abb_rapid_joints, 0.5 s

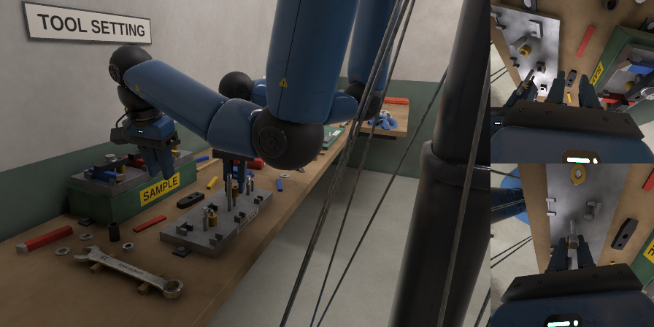R joints -44 -6 108 0 -102 119, 310 7 74, 0 0 -100, 96 26 0, 21. L joints -6 1 109 16 -108 -79, 430 119 127, 0 -26 -97, 100 0 0, 29. Torso joints 826. Base. Camera -16 622 375, 41 -85 -33, -89 -45 3
T_ROB_R: MoveAbsJ [-44.0,-5.6,107.8,0.1,-102.3,118.7], vmax, fine, tool0;
T_ROB_R: g_MoveTo 20.6;
T_ROB_L: MoveAbsJ [-6.2,0.7,109.5,15.8,-107.8,-78.7], vmax, fine, tool0;
T_ROB_L: g_MoveTo 28.8;
Set_torso [826.4];
Set_base [0.0,0.0,0.0];

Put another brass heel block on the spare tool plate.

T_ROB_R: MoveAbsJ [-44.0,-5.7,105.6,0.0,-100.0,118.7], vmax, fine, tool0;
T_ROB_R: g_MoveTo 14.6;
Set_base [0.0,-0.1,0.0];
